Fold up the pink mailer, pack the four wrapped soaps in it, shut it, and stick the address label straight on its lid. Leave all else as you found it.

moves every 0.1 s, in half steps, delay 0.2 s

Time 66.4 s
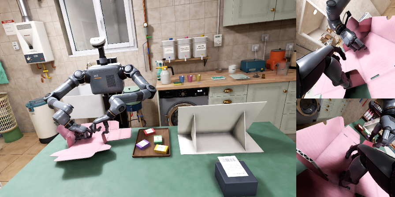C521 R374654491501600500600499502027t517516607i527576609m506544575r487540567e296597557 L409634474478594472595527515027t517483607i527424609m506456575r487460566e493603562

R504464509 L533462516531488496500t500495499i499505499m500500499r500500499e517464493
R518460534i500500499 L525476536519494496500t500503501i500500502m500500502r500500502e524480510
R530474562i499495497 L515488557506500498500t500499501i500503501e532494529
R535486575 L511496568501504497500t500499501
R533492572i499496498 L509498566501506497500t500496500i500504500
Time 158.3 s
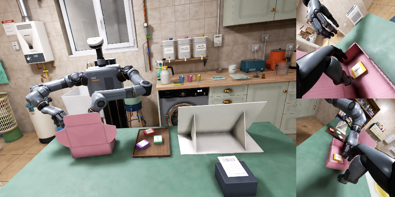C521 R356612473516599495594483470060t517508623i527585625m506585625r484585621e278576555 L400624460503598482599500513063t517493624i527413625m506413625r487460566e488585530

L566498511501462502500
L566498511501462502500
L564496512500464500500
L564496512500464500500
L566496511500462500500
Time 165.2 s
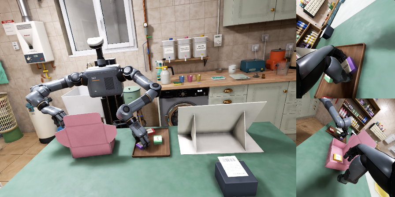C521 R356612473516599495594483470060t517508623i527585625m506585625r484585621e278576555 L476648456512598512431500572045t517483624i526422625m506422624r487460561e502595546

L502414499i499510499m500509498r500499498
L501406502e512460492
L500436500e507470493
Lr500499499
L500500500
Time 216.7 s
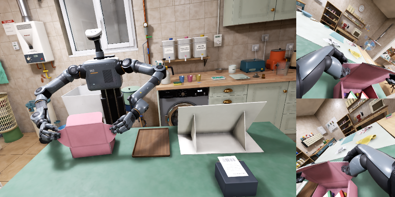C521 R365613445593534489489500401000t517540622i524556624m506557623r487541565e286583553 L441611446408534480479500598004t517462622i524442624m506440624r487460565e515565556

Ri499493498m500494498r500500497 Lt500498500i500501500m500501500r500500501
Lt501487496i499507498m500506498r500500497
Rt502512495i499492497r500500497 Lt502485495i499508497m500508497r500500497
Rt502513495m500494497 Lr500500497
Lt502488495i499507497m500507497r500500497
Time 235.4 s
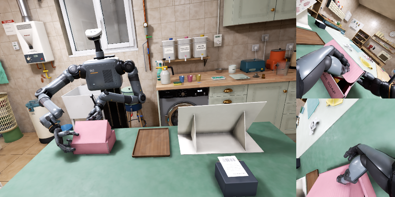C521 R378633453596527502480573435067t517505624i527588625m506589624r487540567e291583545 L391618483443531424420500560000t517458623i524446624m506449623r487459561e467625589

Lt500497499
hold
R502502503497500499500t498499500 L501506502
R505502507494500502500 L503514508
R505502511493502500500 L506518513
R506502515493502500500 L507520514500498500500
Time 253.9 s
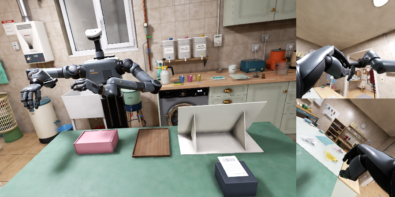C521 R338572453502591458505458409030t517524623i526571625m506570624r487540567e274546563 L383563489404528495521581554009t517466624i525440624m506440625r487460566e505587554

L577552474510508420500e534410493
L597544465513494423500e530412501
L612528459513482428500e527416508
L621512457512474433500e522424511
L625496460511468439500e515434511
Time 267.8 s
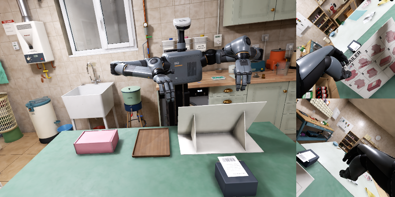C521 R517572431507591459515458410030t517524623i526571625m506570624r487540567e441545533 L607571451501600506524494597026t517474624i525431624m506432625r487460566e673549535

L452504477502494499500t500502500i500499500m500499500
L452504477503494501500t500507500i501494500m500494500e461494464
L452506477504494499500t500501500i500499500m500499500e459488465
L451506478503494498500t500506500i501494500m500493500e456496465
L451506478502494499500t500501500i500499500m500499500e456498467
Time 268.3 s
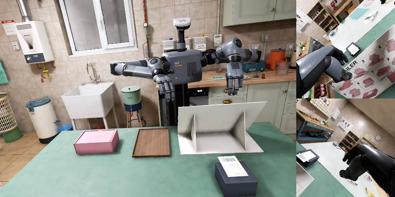C521 R517572431507591459515458410030t517524623i526571625m506570624r487540567e441545533 L593572445501600510518490598039t516481624i526426624m506426625r487460566e661548522

L452504477502494499500t500507500i501494500m500494500
L452506477502494499500t500501500i500499500m500499500
L451506478503492501500t500507500i501494500m500494500
L455506480503494501500t500506500i501494500m500494500
L472502488
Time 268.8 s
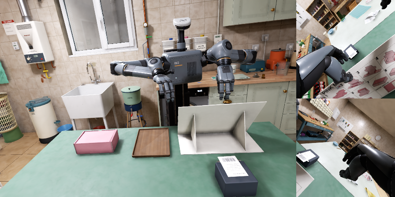C521 R517572431507591459515458410030t517524623i526571625m506570624r487540567e441545533 L581574439502599512512488598049t516486624i526421624m506421625r487460566e650547515

hold
hold
hold
hold
hold
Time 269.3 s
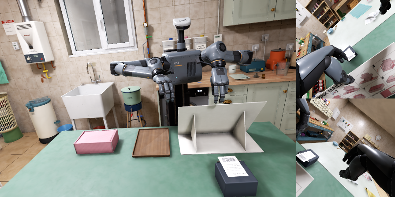C521 R517572431507591459515458410030t517524623i526571625m506570624r487540567e441545533 L574575436501599514510486599060t516492624i527415624m506415625r487460566e643547512

L497516507502496499500i500501500m500501500
L497530517504494499500t501496499i500503500m500503499
L498536521506496498500t501499500m500502500
L498532518504496499500t500496500i499505500m500505500
L497532514503498501500t500495500i500505500m500505500
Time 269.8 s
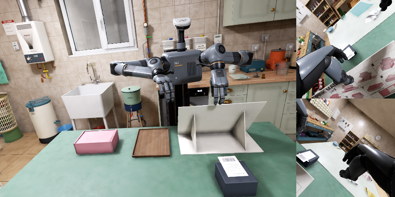C521 R517572431507591459515458410030t517524623i526571625m506570624r487540567e441545533 L574579439501599516507484598057t517490624i527417624m506417624r487460566e644549512

L498532508t500496500i500505500m500505500
L501532504t500496500i500505500m500505500
L501530504t500496500i500505500m500505500
L500522507t500496500i500504500m500505500
L499514506t500496500i500505500m500505500
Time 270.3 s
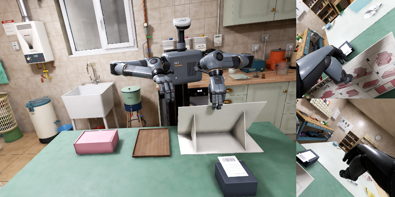C521 R517572431507591459515458410030t517524623i526571625m506570624r487540567e441545533 L574588441501598518506482598045t517485624i526423625m506423624r487460566e646553513

L499508503t500496500
L499508503t500496500i500504500m500505500
L501508504t500495500i500504500e503498501
L502506503t500495500e503498501
L501502502i500501500e504498502
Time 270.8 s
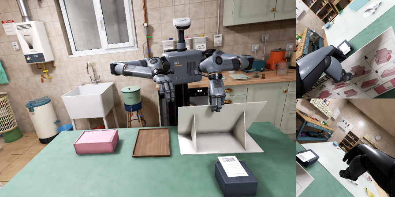C521 R517572431507591459515458410030t517524623i526571625m506570624r487540567e441545533 L574591442501598518506482598033t517479624i526430624m506430624r487460566e647555514

Lt500493498i500503499m500504499r500500499
Lt500499500i500500501m500500501r500500501
L500500500t500498500i500502500m500502500
Lt500499500i500499500r500500501
Lt500493499i500503499m500504499r500500498
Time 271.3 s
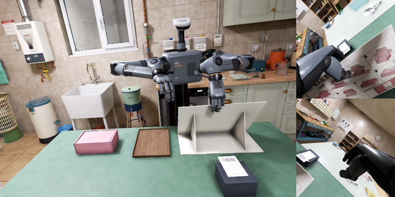C521 R517572431507591459515458410030t517524623i526571625m506570624r487540567e441546533 L574592443501598518506482598024t517473623i525433625m506433625r487460567e647554514

Lt500499500i500501500m500501500r500500499
Lt500496499i500503500m500502499r500500498
Lt500500501m500501501r500500501
Lt500499500i500500499m500501500
Lt500495499i500502499m500503499r500500499
Lt500498500i500503500m500503500r500500501
Li500501501
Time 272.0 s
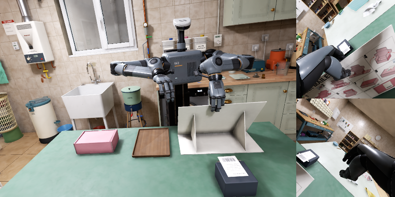C521 R517572431507591459515458410030t517524623i526571625m506570624r487540567e441546533 L574592443501598518506482598016t517469623i525436624m506437624r487460566e647554514

Li500501501r500500501
Li500499500
Lt500495499i500502500m500503499r500500499
Lt500501500i500499500m500501500r500499500
Lt500496499i500502500m500502499r500500499
Lt501494498i500504499m500504499r500500497
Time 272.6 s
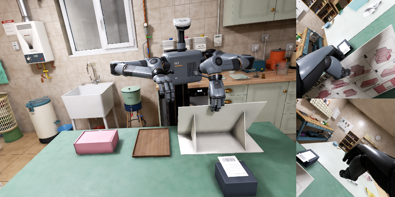C521 R517572431507591459515458410030t517524623i526571625m506570624r487540567e441546533 L574592443501598518506482598010t517465623i525438624m506440624r487460566e647554514

Lt501489497i499506499m500506498r500500497
Li500505498m500505498r500500497
Lt501494498i500504499m500504498r500500497
Lt501495498m500505498
Lr500500497
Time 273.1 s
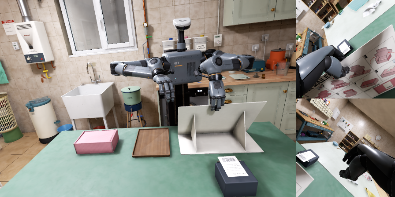C521 R517572431507591459515458410030t517524623i526571625m506570624r487540567e441546533 L574592443501598518506482598000t517459621i524442623m506443624r487460563e647554514

Lr500500497
hold
Lr500499498
Lr500499498
hold
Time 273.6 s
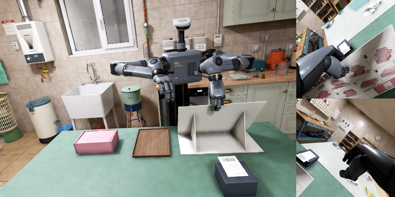C521 R517572431507591459515458410030t517524623i526571625m506570624r487540567e441546533 L574592443501598518506482598000t517459621i524443623m506443624r487459558e647554514

Lr500499499
L501498502
L511496502r500498499
L522494504
L539494504
L556496507t500494498
L570498510
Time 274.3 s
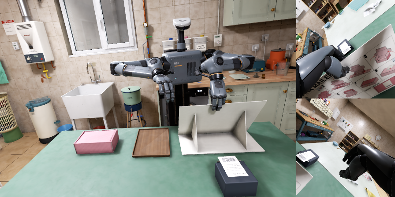C521 R517572431507591459515458410030t517524623i526571625m506570624r487540567e441546533 L576592443501598518506482598000t518459621i524443623m506443624r486457556e649554515

L578498511
L581500512i500503499
L584500510e551492542
L584500510i500504499
L584498512
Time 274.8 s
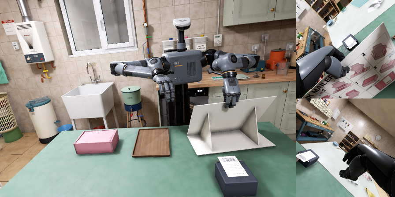C521 R517572431507591459515458410030t517524623i526571625m506570624r487540567e441546533 L595591445501598517506483598000t518459621i524442624m506444623r486457556e662555523

L584498512
L583498511
L584498510502500499500
L582498509i500505498
L572500509
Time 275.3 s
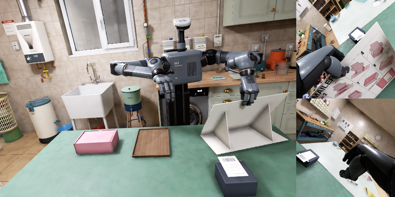C521 R517572431507591459515458410030t517524623i526571625m506570624r487540567e441545533 L620591448501599517506483598000t518459621i525442624m506445623r486457556e675553538

L559502508
L548502506i500506498
L541502506
L525502505
hold
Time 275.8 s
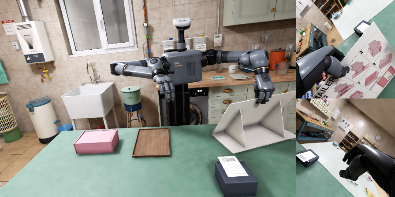C521 R517572431507591459515458410030t517524623i526571625m506570624r487540567e441545533 L636591450501598518506482598000t518459621i525441624m506445623r486457556e680552544

hold
hold
L500498500500510500500t501488496i499509497m500505498r500501501e501492502
L503498498500520500500t501483493i499512495m500508496
L508500497500524500500
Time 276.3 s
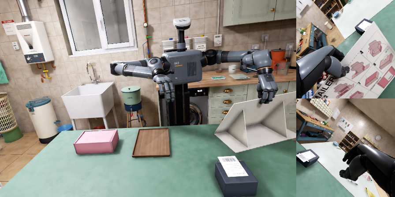C521 R517572431507591459515458410030t517524623i526571625m506570624r487540567e441545533 L639592450502598518509482598000t518459621i525441624m506446623r486457556e681551546

L506500498501524502500t501483493i499513495
L506500498501522502500i499514495m500506497r500500499
L507500495500522500500
L508500497500524500500
L506500498500524500500
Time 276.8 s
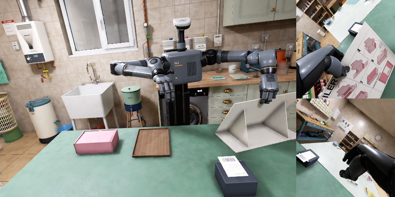C521 R517572431507591459515458410030t517524623i526571625m506570624r487540567e441545533 L641592449505598517529482594000t519458621i525440624m506448622r486458556e680551546

hold
L502500499497506499500t498482492i499515494m500503499
hold
hold
R529522485493502497500
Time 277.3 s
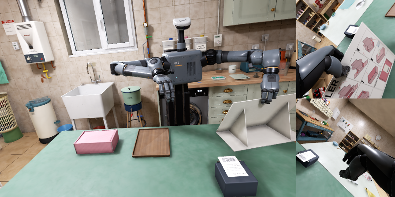C521 R517572431507591459515458410030t517524623i526571625m506570624r487540567e441545533 L642592449507598516539482590000t520458622i525440624m506448622r486458556e680551545

R559544469487502495500
R572556463484502494500
R572556463484502494500
R570556464483502493500
R571554466483502493500
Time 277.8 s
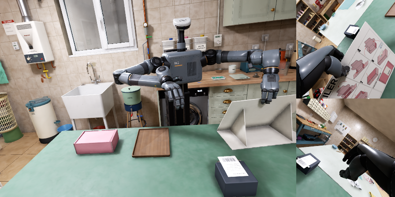C521 R528581424509586450512450414030t517524623i526570625m506570625r487540567e447559524 L642592449507598516539482590000t519458621i525441624m506448623r486458556e680551545

R569554467483502493500e561568465
R568554465484502494500 Lt498483492i499515494
R568554465484502494500
R569552467483502493500
R569554467483502493500
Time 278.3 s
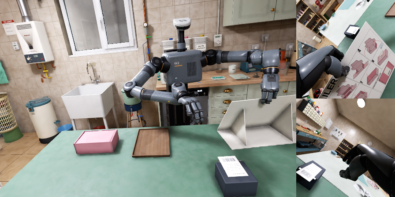C521 R547596413513577438506437423030t517524623i526570625m506570625r487540567e463580513 L642592449507598516539482590000t519458621i525441624m506447623r486458556e680552545

R568554465483502493500e579542484
R568552465484502494500e581530483
R565550467485502493500e580524486
R540530480489502495500
hold
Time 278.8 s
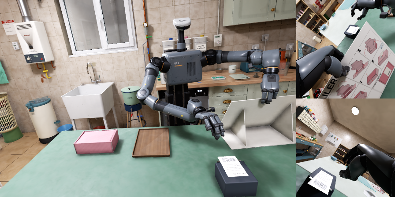C521 R568611402516565426500425434030t517524623i526570625m506570625r487540567e488594507 L642592449507598516539482590000t518458621i525441624m506447623r486458556e680552545

hold
hold
hold
hold
hold
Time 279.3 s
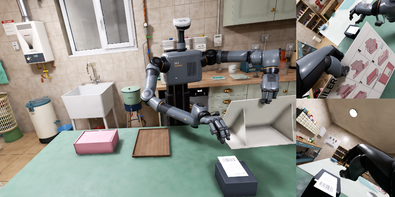C521 R569612401516563424499423436030t517524623i526570625m506570624r487540567e491595507 L642592449507598516539482590000t518458621i525441624m506447623r486458556e680552545

R497498499
hold
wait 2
R508530522t500502500i500498500m500499500 Lt498484493i499516494m500504498
R516558540501504502500t500506499i500496499m500497499r500500498
R518570541502506503500t500501500i500498500m500499500r500500499
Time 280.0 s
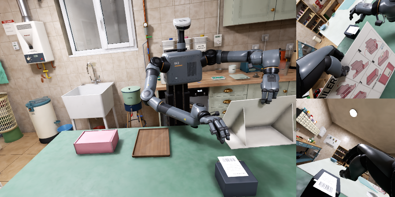C521 R569612401516563424499423436030t517524623i526570625m506570625r487540567e490595507 L642592449507598516539482590000t518458621i525441624m506447623r486458556e680552545

R520564525500510507500t500505499i500497499m500497499r500500499
R517558507500512510500t500499500i500501500m500501500r500500501
R515548494501514512500t500503500i500498500m500498500r500500499e551504496
R512534482500514510500t500499501i500500501m500499501r500500501
R507522475501510509500i500501500m500500501
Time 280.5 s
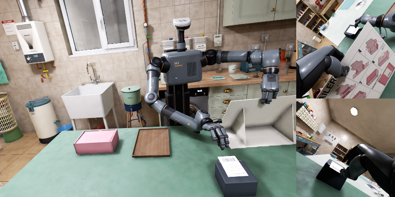C521 R573630408506564424498424436023t517528623i525567624m506568624r487540566e500601510 L642592449507598516539482590000t518458621i525441624m506447623r486458556e680552545

R502512472502506506500t500505499i500497499m500497499r500500499
R500504471t500503500i500496500m500496500r500500501
R500500483t500504499i500497500m500498499r500500499
Rt500499501i500500501m500500501r500500501
Rt500501500i500499500m500499500
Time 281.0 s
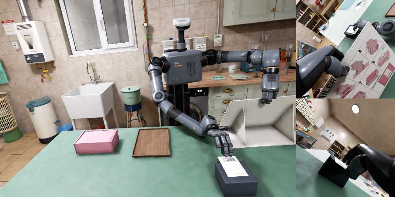C521 R574634401497565424498424435017t517531623i525564624m506564624r487540566e509599508 L642592449507598516539482590000t518458621i525441624m506447623r486458556e680552545

Rt500505499i500497499m500497499r500500499
Rt500502500i500497500m500496500r500500501
R499500498t500503500i500498500m500499500r500500499
Rt500499501m500500501r500500501
Rt500501500i500499500m500499500
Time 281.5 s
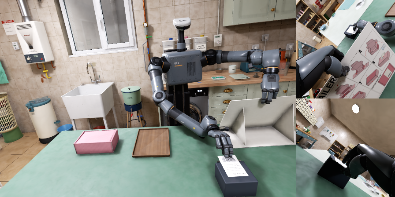C521 R574634401497565424498424435012t517534623i525562624m506562624r487540566e509599508 L642592449507598516539482590000t518458621i525441624m506447623r486458556e680552545

Rt501506498i500496499m500496499r500500498
Rt501500500i500499500m500499500r500500501
Rt500504499i500498499m500499499r500500499
Rt499498502i500500501m500500501r500500501
Rt500501500i500499500m500499500
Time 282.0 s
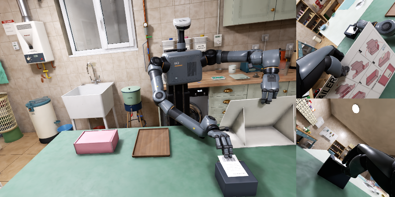C521 R574634401497565424498424435007t518536623i525559624m506560624r487540566e509599508 L642592449507598516539482590000t517458621i525441624m506447623r486458556e680552545

Rt500499501i500500501
Rt500502500i500499500
Rt500506498i500497499m500497499r500500499
Rt500503500i500495500m500496501r500500501
Rt500504500
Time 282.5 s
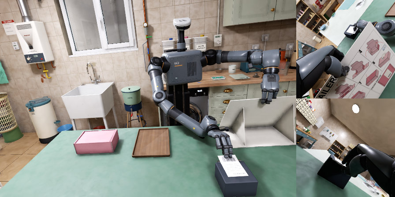C521 R574634401497565424498424435006t517537624i525559625m506559624r487540566e509599508 L642592449507598516539482590000t517458621i525441624m506447623r486458556e680552545

Rt500498500i500501500m500501500r500500501
Rt501505498i500500499m500500499r500500499
Rt501510496i500497498m500498497r500500497
Rt501511496i500495498m500496498
R499498498m500495498r500500497
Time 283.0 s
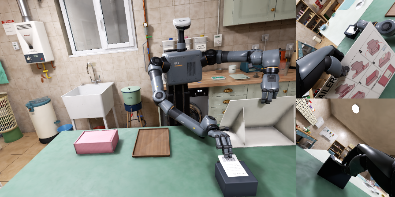C521 R574634401497565424498424435002t517538623i524557625m506557624r487540567e509599508 L642592449507598516539482590000t517458621i525441624m506446623r486458556e680552545

R501488494i500494498r500500497 Li499516493m500503499
R499478488r500500497
R500466483t501507498r500500497
R499460481r500500497
R498456480m500496498
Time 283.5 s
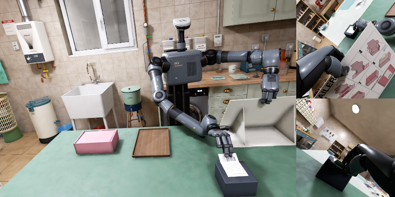C521 R574632400497565424498424435000t517543622i524556624m506556624r487540562e509598507 L642592449507598516539482590000t517458621i525442624m506446624r486458556e680552546

R498454480i500495498m500495498r500501497
R495444486
R493434493
R491428497i500494498r500501499e476482487
R491434497
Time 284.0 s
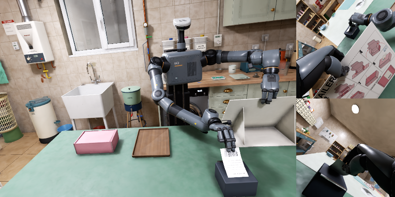C521 R573617395497565424498424435000t517543622i524556624m506555624r487541558e507595504 L642592449507598516539482590000t517458621i525442624m506446624r486458556e680552546

R496460498
R500486500
R500498500
hold
hold
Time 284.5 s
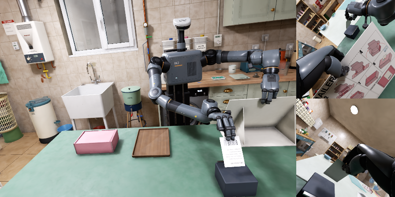C521 R572606394497565424498424435000t517543622i524556624m506555624r487542557e504592503 L642592449507598516539482590000t517458621i525442624m506446624r486458556e680551546

hold
hold
R501502502
Lm500505498
hold
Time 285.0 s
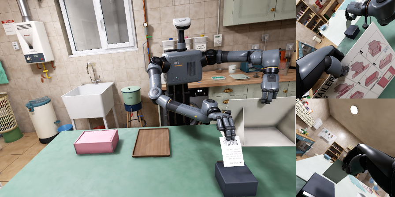C521 R572606394497565424498424435000t517543622i524556624m506555624r487542557e504592503 L642592449507598516539482590000t517458621i525442624m506446624r486458556e680551546

hold
R469468504497500499500
R436438510494500499500
R417430514494500499500
R415436518496500501500e416488512 L497500502
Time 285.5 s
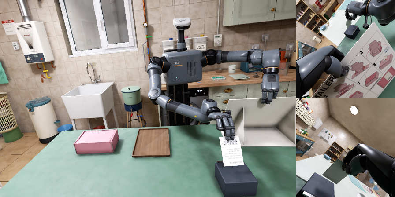C521 R570604394497564423498423436000t517543622i524556624m506555624r487542557e501592503 L642592449507598516539483590000t517458621i525442624m506446624r486458556e680551546

R413446521496500501500e415484518 L485500503500496500500
R411454523e416486526 L471500503500490500500
R407456523e420484531 L461500503500490500500
R405456524497502499500e422480535 L455500502501490502500
R406458526e422476539 L450498498501490502500t502485493m500507496
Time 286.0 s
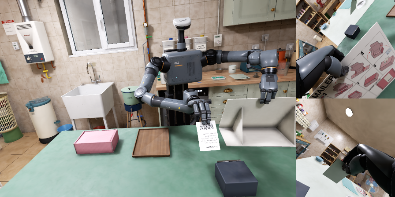C521 R547588400498561421498421439000t517543622i524556624m506555624r487542557e478589508 L639592449507598516535482592000t516458621i524442624m506445625r486458556e680552545

R408458525498500501500e425470542 L449498496498488501500
R408456525498500501500e428464547 L448498495498490501500
R414458523e435462547 L448498495500490500500
R444474514e460474530 L447498493500488500500
L448498492498488501500
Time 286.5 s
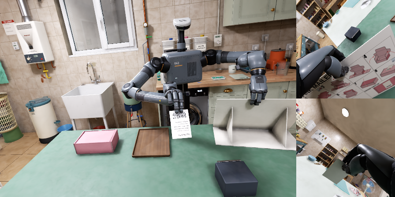C521 R519575408497560420498420441000t517543622i524556624m506555624r487542557e454580522 L625592448505598517525482595000t515458621i524444623m506444625r486458556e676553538

R499500498 L451498492498490501500
L451500492500490500500t504484494i499512494m500509495
L448498495498492501500
L446498496498496501500e476498473
L446498496500498500500
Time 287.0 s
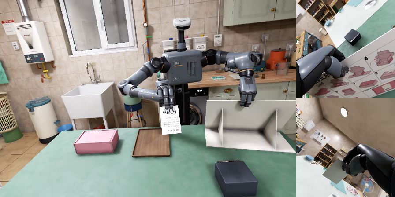C521 R515573409497560420498420440000t517543622i524556624m506555624r487542557e452579524 L611592447503598518516482597000t515458621i524445623m506443625r486458556e670555531

L447498493500498500500
L449498494
L449498494498498501500
L448498495t505484493m500510495
L446498496
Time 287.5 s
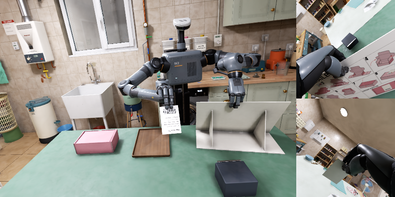C521 R515573409497560420498420440000t517543622i524556624m506555624r487542557e452579524 L596592445503598518514482597000t515458621i524445623m506443625r486458556e662555523

L446498496
L449500494
L452498494
L458498495498498501500
L463498496e475494485
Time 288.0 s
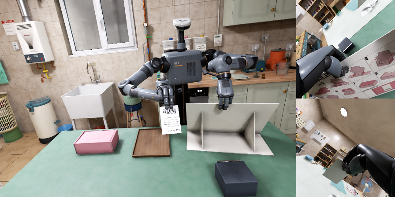C521 R514573409497560420498420440000t517543622i524556624m506555624r487542557e452579524 L582592444503598518513482598000t515458621i524444623m506443625r486458556e652555517

L468498496t506484494i499512495m500511495e475492485
L480498499
hold
hold
hold
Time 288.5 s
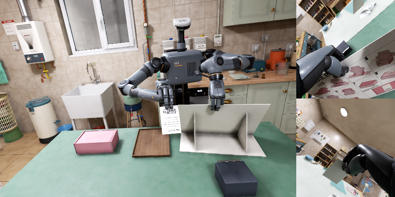C521 R514573409497560420498420440000t517543622i524556624m506555624r487542557e452579524 L574592443503598517513483598000t516458621i524444623m506443625r486458556e648554514

hold
hold
R501498502
L501500502
hold
